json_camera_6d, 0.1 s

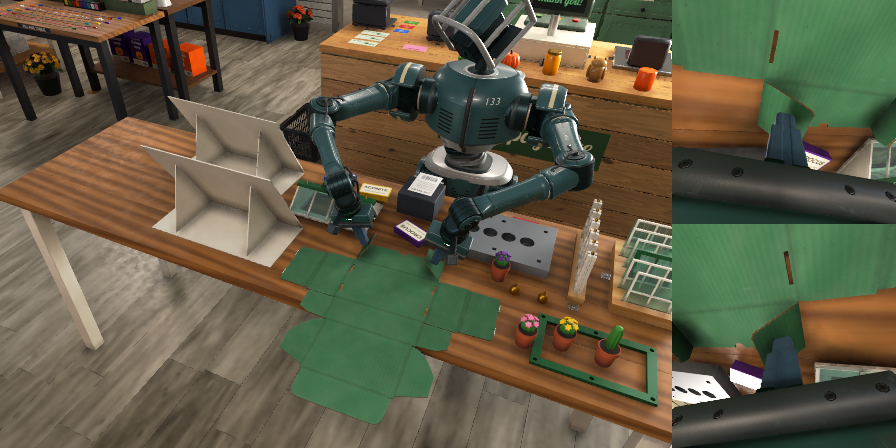R 78 44 1411, 33 68 65, -89 0 45, 0. L 266 94 1347, -17 57 81, -90 -43 11, 0. Base. Camera 960, 0 -79 -62
{"right": {"position": [0.078, 0.044, 1.411], "rotation": [-0.309, 0.730, -0.609, -0.891, 0.001, 0.453], "gripper": 0.000}, "left": {"position": [0.266, 0.094, 1.347], "rotation": [-0.408, 0.704, -0.582, -0.897, -0.426, 0.114], "gripper": 0.000}, "base": [0.000, 0.000, 0.000]}

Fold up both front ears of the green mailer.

{"right": {"position": [0.090, 0.060, 1.417], "rotation": [-0.323, 0.733, -0.599, -0.908, -0.061, 0.414], "gripper": 0.000}, "left": {"position": [0.253, 0.104, 1.361], "rotation": [-0.393, 0.710, -0.584, -0.915, -0.367, 0.169], "gripper": 0.000}, "base": [0.000, 0.000, 0.000]}
